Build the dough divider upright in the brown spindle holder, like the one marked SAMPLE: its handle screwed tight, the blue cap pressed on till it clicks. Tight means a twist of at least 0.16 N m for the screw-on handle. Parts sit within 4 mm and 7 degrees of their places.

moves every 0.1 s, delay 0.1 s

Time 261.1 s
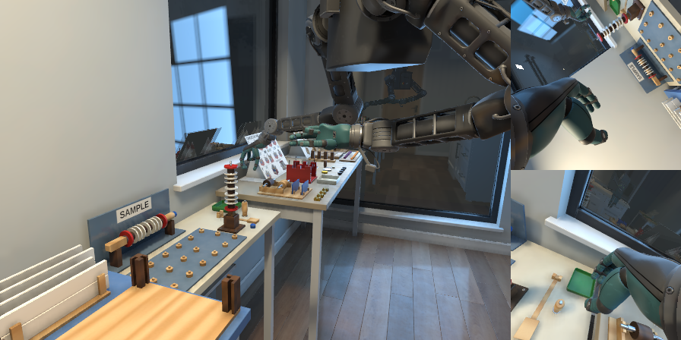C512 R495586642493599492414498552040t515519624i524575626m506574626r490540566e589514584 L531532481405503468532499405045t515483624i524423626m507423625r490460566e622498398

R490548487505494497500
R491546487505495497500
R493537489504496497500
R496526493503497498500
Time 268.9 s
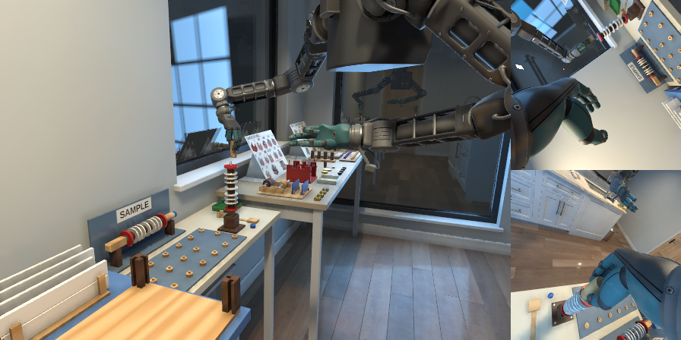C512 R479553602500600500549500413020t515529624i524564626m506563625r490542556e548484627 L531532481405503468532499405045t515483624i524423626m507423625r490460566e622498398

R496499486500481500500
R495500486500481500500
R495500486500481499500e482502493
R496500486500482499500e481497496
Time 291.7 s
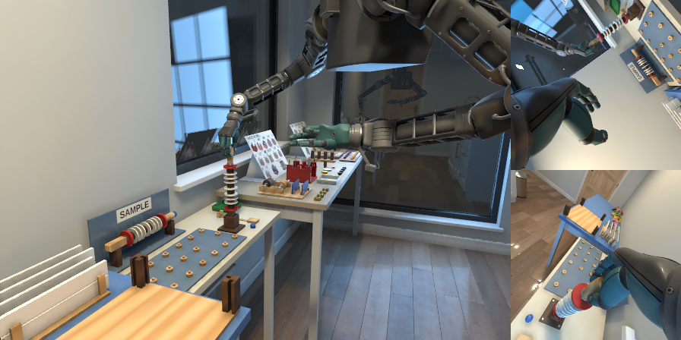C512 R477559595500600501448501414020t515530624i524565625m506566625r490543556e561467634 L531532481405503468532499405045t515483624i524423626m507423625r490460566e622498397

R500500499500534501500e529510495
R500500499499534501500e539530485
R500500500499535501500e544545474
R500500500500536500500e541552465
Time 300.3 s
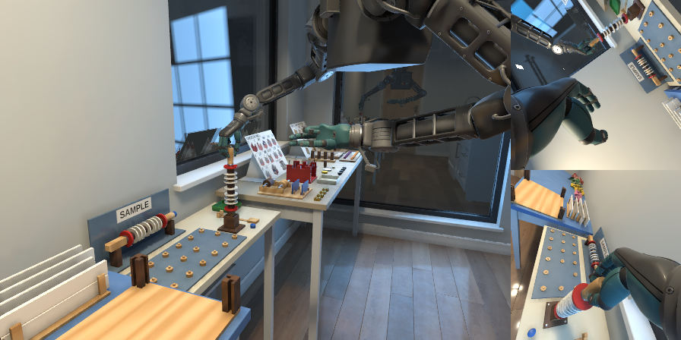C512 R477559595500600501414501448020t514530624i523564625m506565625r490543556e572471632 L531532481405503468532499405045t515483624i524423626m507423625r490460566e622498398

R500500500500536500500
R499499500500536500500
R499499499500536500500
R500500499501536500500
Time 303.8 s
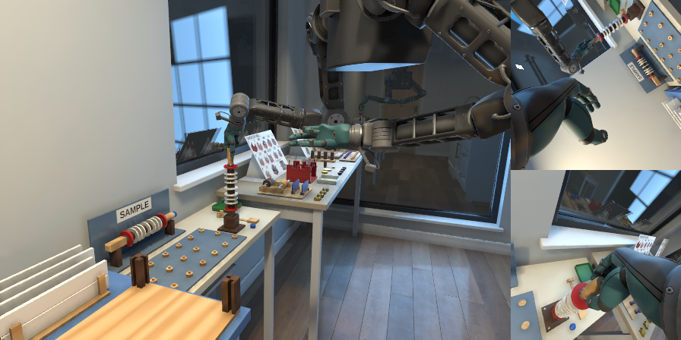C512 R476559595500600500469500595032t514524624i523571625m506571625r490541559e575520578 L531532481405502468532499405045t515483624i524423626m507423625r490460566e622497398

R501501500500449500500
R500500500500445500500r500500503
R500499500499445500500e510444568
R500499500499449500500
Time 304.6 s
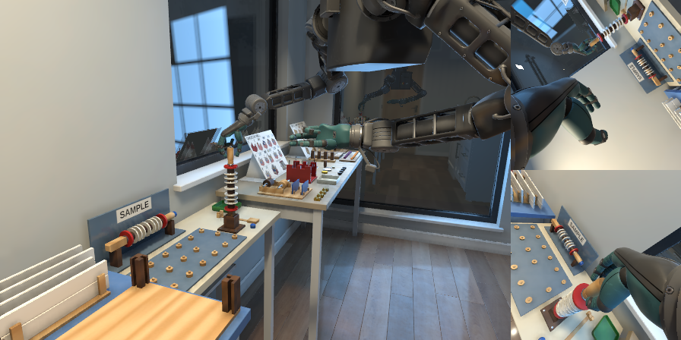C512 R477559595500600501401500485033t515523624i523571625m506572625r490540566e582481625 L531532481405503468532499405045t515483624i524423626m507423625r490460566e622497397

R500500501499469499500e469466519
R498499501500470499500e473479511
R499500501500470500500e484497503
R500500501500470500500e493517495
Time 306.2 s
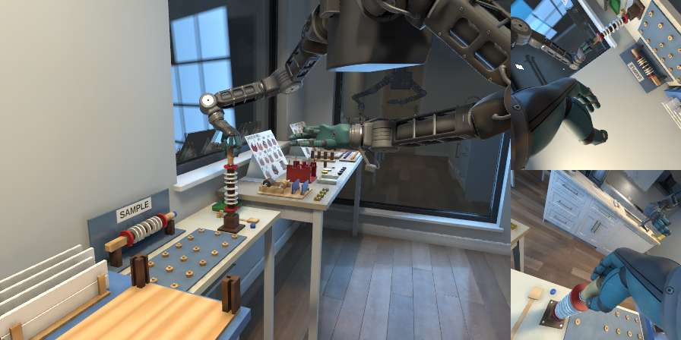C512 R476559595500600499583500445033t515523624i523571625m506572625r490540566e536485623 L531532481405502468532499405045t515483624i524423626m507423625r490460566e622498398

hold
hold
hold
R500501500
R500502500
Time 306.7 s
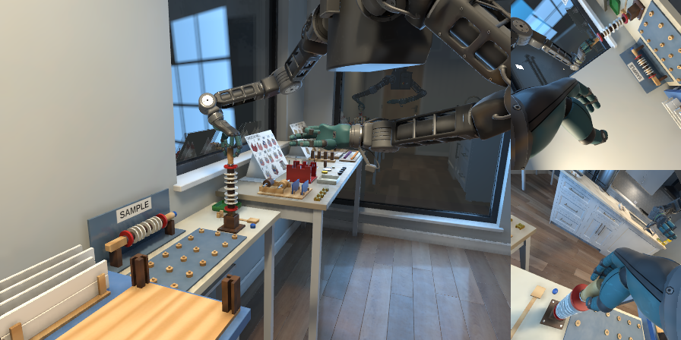C512 R477559595500600500585500447033t515523624i523571625m506572625r490540566e536485623 L531532481405503468532499405045t515483624i524423626m507423625r490460566e622498398

hold
hold
hold
Rt500509500i500491500m501491500
Rt500511500i500488500m501488500
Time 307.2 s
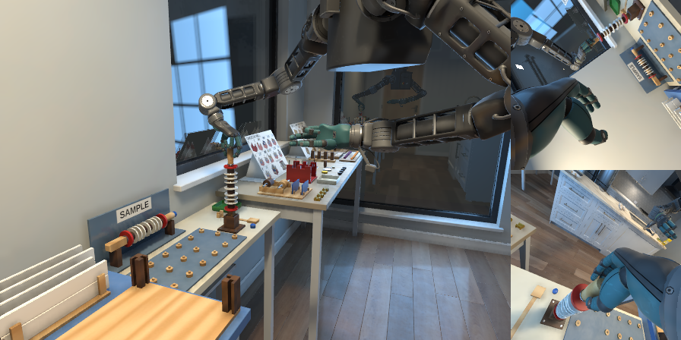C512 R477559595500600500585500447033t515523624i523571625m506571625r490540566e536485623 L531532481405503468532499405045t515483624i524423626m507423625r490460566e622498397

Rt500506500i500494500m500494500
Rt501506499i500499499m499499499r500500499
R500501499t502514496i499497498m499497497r500500497
Rt502519494i499493497m500493496
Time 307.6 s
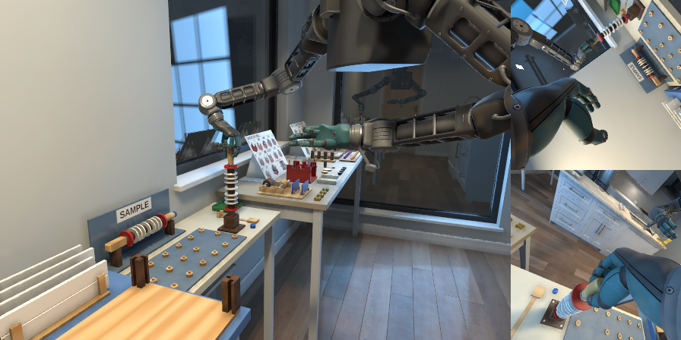C512 R477559595500600500585501447022t515528625i524565626m506566626r490540565e536485623 L531532481405503468532499405045t515483624i524423626m507423625r490460566e622498398

Rt502517494r500500497
Rt501517495i499490497m500490497r500500497
hold
R500500500500502499500r500500497
R500500500500511500500r500501497
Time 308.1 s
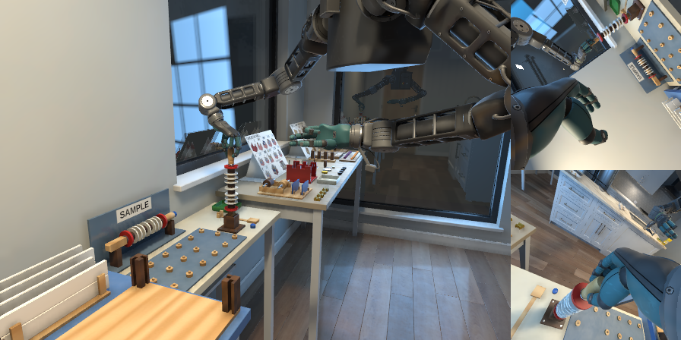C512 R477559595500600500585500447020t515530624i524564625m506565625r490540561e536485623 L531532481405503468532499405045t515483624i524423626m507423625r490460566e622498398

R500500500500522500500
R500500501500530500500
R500500500500534500500t504518495i498492498r500501498
R500500500500535501500e521485513
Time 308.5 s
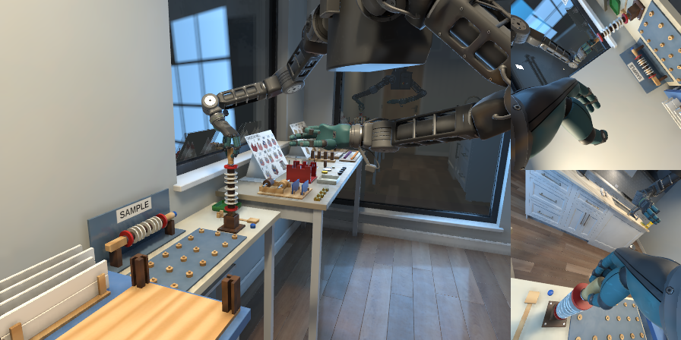C512 R477559595500600501566500425020t513530624i524563625m506565625r490541558e540484625 L531532481405503468532499405045t515483624i524423626m507423625r490460566e622498397

R500500500500535501500
R500500500500536501500
R500500499499536501500
R500500499499535501500
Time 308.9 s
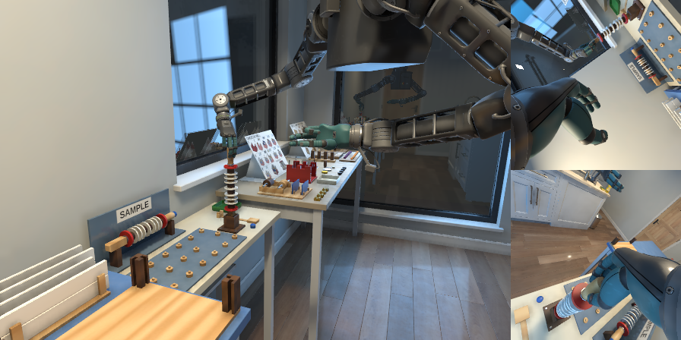C512 R477559595500600501519501402020t514530624i524564625m506565625r490542556e549477630 L531532481405503468532499405045t515483624i524423626m507423625r490460566e622497398

R500500499500535500500
R500500499500535500500
R500500499500535501500
R500501499500535501500
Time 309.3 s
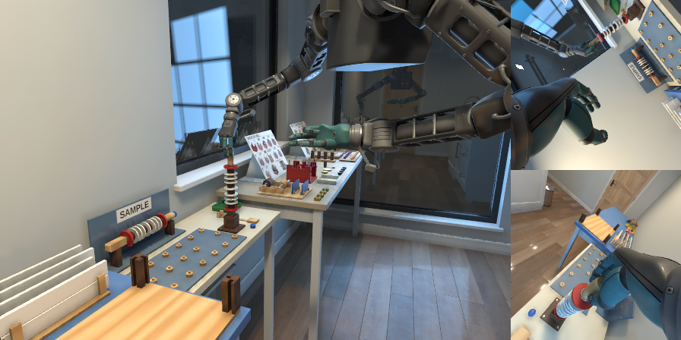C512 R477559595501600501466501406020t514530624i524564625m506565625r490542556e559470633 L531532481405503468532499405045t515483624i524423626m507423625r490460566e622497398

R500501499500535501500e523495501
R501501499500535501500e530511494
R501501499499535500500e537527486
R501500499499536500500
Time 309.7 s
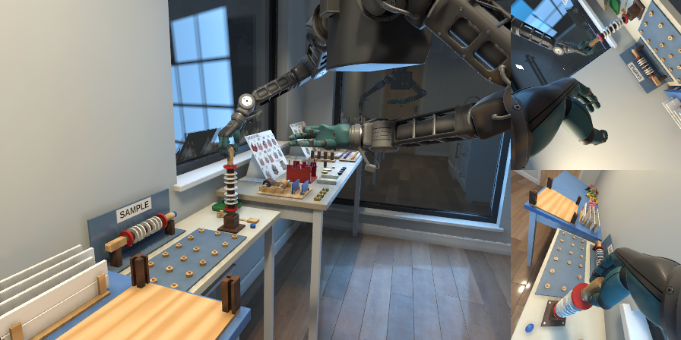C512 R477559595500600501424501435020t514530624i524564625m506565625r490542556e570469633 L531532481405503468532499405045t515483624i524423626m507423625r490460566e622498398

R500500500500536501500e537545469
R499500500501536501500
R499500499500536500500
R499500500500536500500
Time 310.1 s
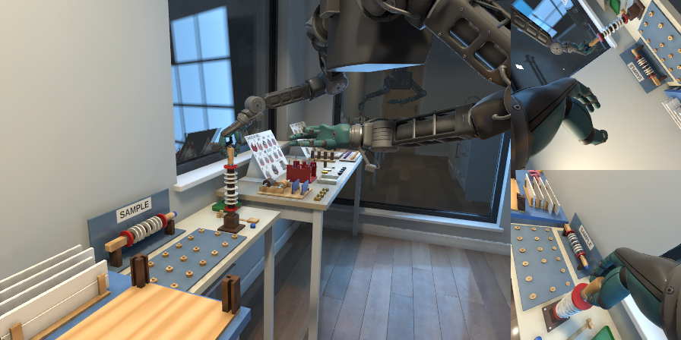C512 R477559595500600500401500483020t514530624i524564625m506565625r490542556e585488620 L531532481405503468532499405045t515483624i524423626m507423625r490460566e622498398

R500500500501536500500t505518494i498491497r500501499
R500500499501536500500
R499500499500535500500
R499500499500535500500
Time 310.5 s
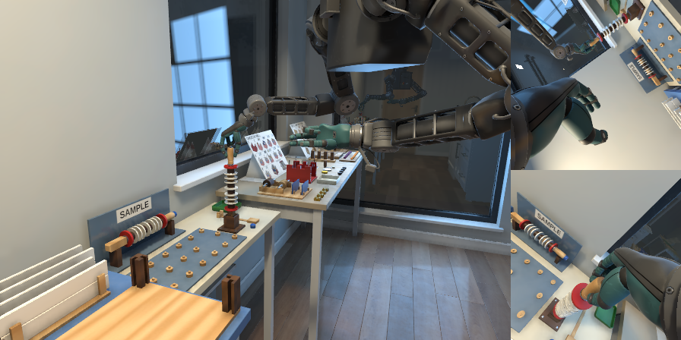C512 R477559595500600500407500536020t515530624i524564625m506565625r490543556e590507598 L531532481405503468532499405045t515483624i524423626m507423625r490460566e622498398

R499500498500536500500e483526455
R499500498500536499500e478519467
R499500499501535499500e474514482
R499500499501535499500e471511491
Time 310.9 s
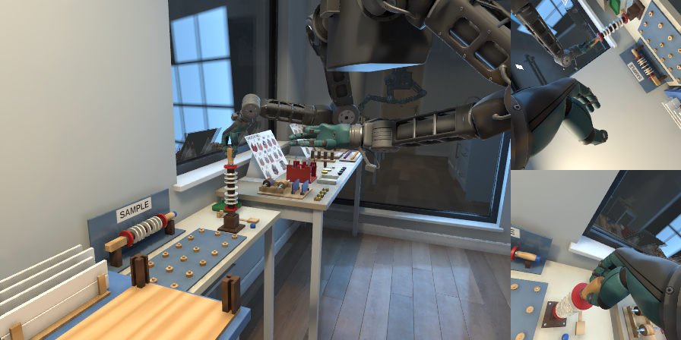C512 R477559595499600500437500578020t516530624i524564625m506565625r490543555e584518579 L531532481405503468532499405045t515483624i524423626m507423625r490460566e622498398

R499500499500533500500t502518494e470508499
R499499499500521500500
Re491501502
R500499499500501499500
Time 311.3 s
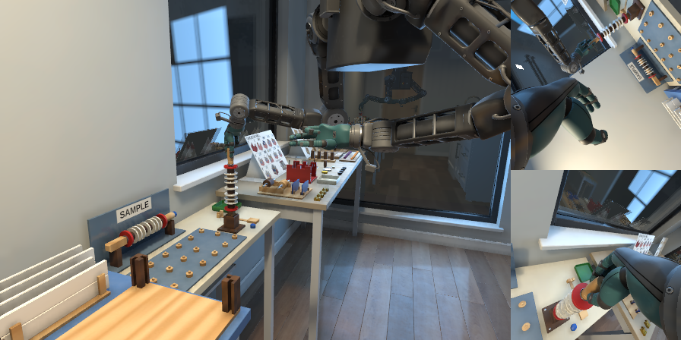C512 R477559595499600500477500597020t515530624i524564625m506565625r490543555e574521577 L531532481405503468532499405045t515483624i524423626m507423625r490460566e622498398

hold
hold
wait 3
R500498501
hold
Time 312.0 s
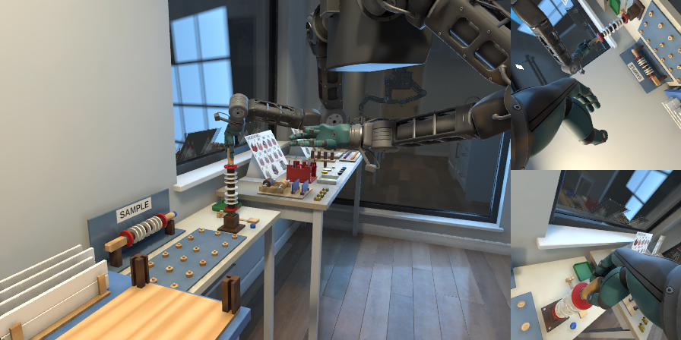C512 R477559595500600500477500597020t515530624i524564625m506565625r490543555e573521578 L531532481405503468532499405045t515483624i524423626m507423625r490460566e622498398

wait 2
Rt501509498i499495499m500495498
Rt500501500i500499500m500499500
Rt500498500i500502500m500502500
Rt500496500i500504500m500504500
Rt500494500i500507500m500506500r500499503
R500500500500498500500m500505500r500499505
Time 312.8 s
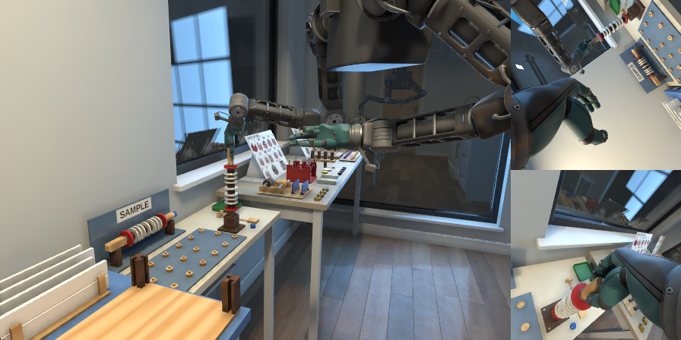C512 R477559595500600500477500597025t515527624i524567625m506568626r490543555e573521578 L531532481405503468532499405045t515483624i524423626m507423625r490460566e622498398

R500501500500489500500i500503500m500502500r500499505
R500501500500476500500r500499505
R500500500500461500500r500499505e527477541
R500500500500450499500r500499504
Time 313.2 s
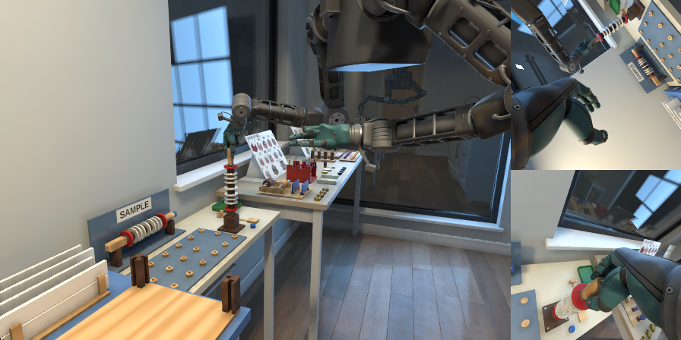C512 R476559595500600501461500592035t515522625i524572626m506572626r490542561e577519583 L531532481405503468532499405045t515483624i524423626m507423625r490460566e622498397

R501500500499446499500r500499503e523453563
R500500499499445500500
R500499499499448500500
R500499500499452500500
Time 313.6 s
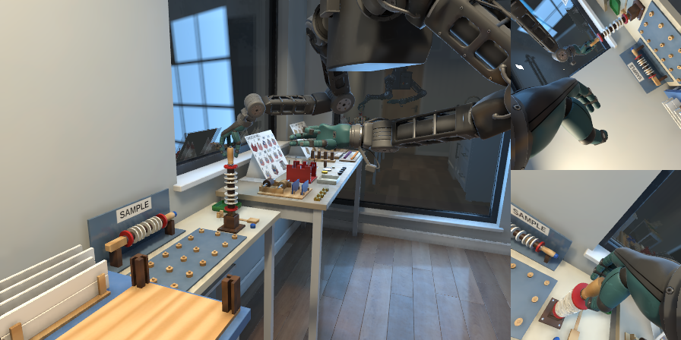C512 R477559595501600501408500539035t515522625i524572626m506572626r490540566e587500608 L531532481405503468532499405045t515483624i524423626m507423625r490460566e622497397

R500500500498457500500e473437551
R500500500499464500500e471450535
R499500500499468500500e470459525
R500500500499469500500e467461520
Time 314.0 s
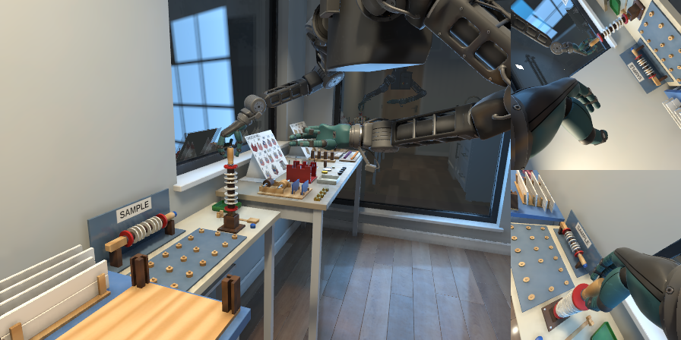C512 R477559595500600501403501476035t515522625i524572626m506572626r490540566e578476629 L531532481405503468532499405045t515483624i524423626m507423625r490460566e622498397

R499500501499471500500e469472513
R499500501500472499500e480490505
R500500501500472499500e492512497
R500499500500470500500e496521494
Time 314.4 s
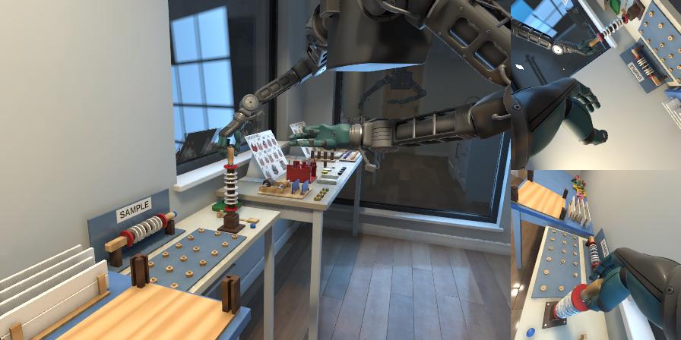C512 R477559595501600501422501437035t515522625i524572626m506572626r490540566e567465635 L531532481405503468532499405045t515483624i524423626m507423625r490460566e622498397

R500500499499462500500
R500500500500455500500
R499498501500454500500
R500500501500456499500
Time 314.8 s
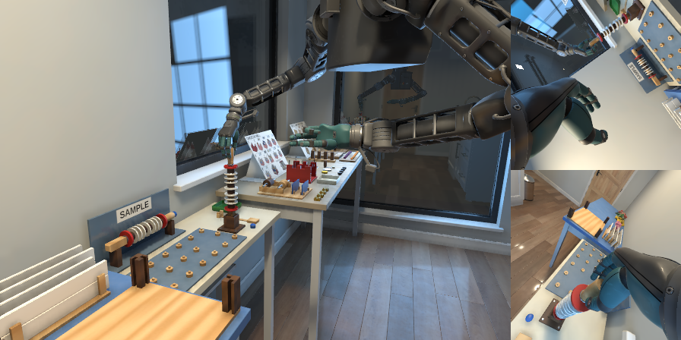C512 R476559595500600500467500406035t515522625i524572626m506572626r490540566e560472633 L531532481405503468532499405045t515483624i524423626m507423625r490460566e622498398

R500500502500456499500
R500500501500453499500
R501501501501449499500
R500501500501446500500
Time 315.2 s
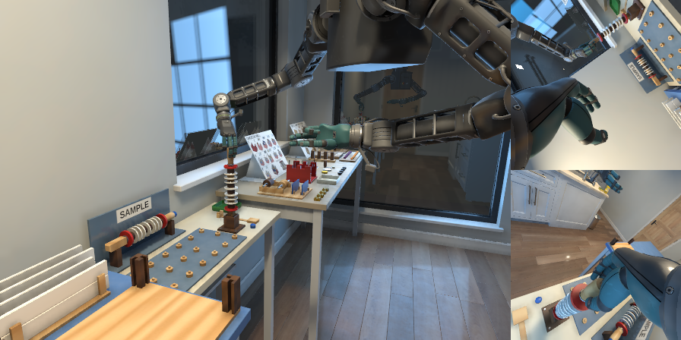C512 R477559595500600499534499406035t515522625i524572626m506572626r490540566e546479629 L531532481405503468532499405045t515483624i524423626m507423625r490460566e622498398

R500500500501450500500
R499500500501470499500
R500501501501490499500
hold
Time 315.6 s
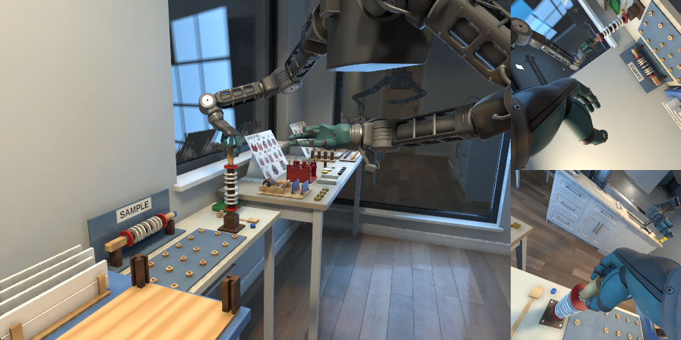C512 R476559595500600499584500446035t515522625i524572626m506572626r490540566e535485623 L531532481405503468532499405045t515483624i524423626m507423625r490460566e622498398

hold
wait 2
R500501499
hold
hold
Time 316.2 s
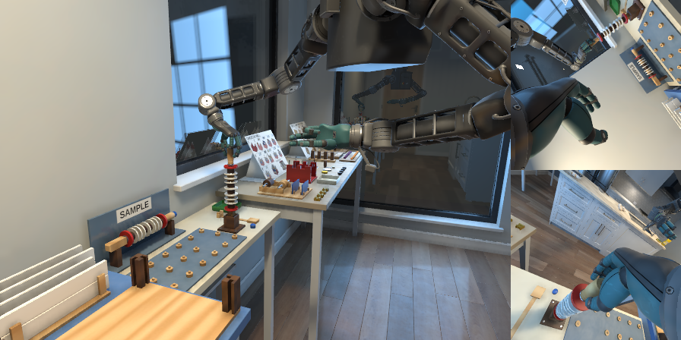C512 R477559595500600500585500447035t515522625i524572626m506572626r490540566e535485623 L531532481405503468532499405045t515483624i524423626m507423625r490460566e622498398

hold
R501500499t500508500i500492500m500492500
R501501499t500513500i500487500m500487500
R501501499t500503499i500498499m500498499
Rt501509498i499496499m500497498r500500499
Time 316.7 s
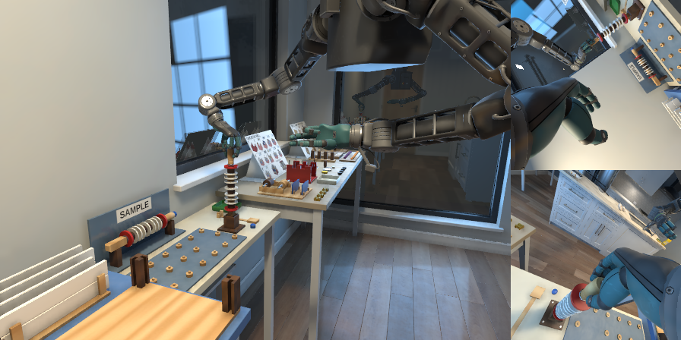C512 R477559595500600500585500447023t515527625i524566626m506565626r490540566e535485623 L531532481405503468532499405045t515483624i524423626m507423625r490460566e622498398

Rt502517495i498494498m500494497r500500497
Rt502519494i498491497m499491496
Ri499491497m499491497r500500497
Rt502518494i499490497r500500497
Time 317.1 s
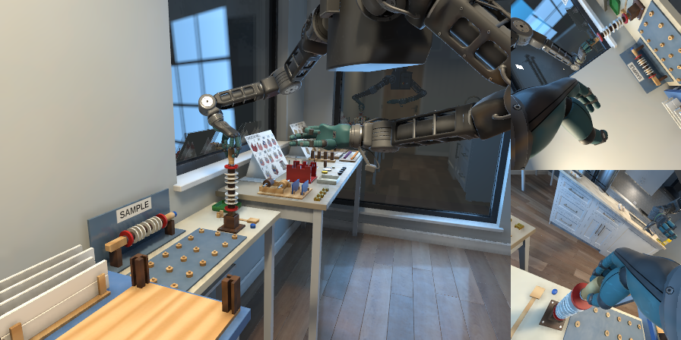C512 R477559595500600500585500447020t515530624i524565625m506565625r490540563e535485623 L531532481405503468532499405045t515483624i524423626m507423625r490460566e622498398

Rm500491497
R500499500500502501500r500500497
R500499500500512501500
R500500500500523500500r500501497
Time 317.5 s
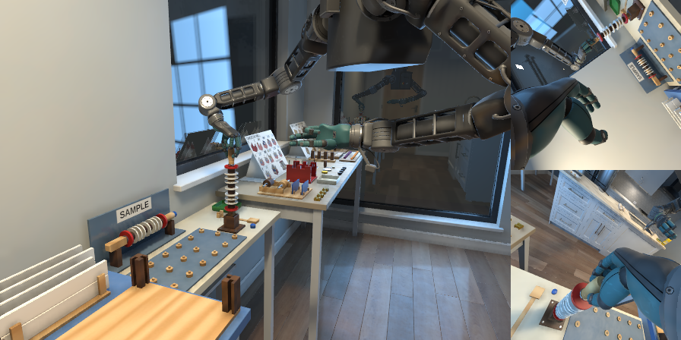C512 R477560594500600500584500446020t515530624i524565625m506564625r490540560e536485623 L531532481405503468532499405045t515483624i524423626m507423625r490460566e622498398

R500500501500530500500
R500500500500533500500
R500499500500535500500r500501499e520485513
R500499500500535501500
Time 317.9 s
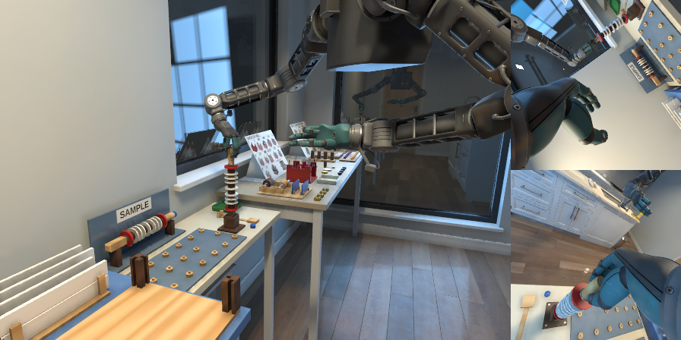C512 R477560595500600500556500417020t515530624i524565625m506564625r490541557e542482626 L531532481405503468532499405045t515483624i524423626m507423625r490460566e622498397

R500500500500535501500
R500500499499535501500r500501499
R500500499499536501500
R500500500500536500500
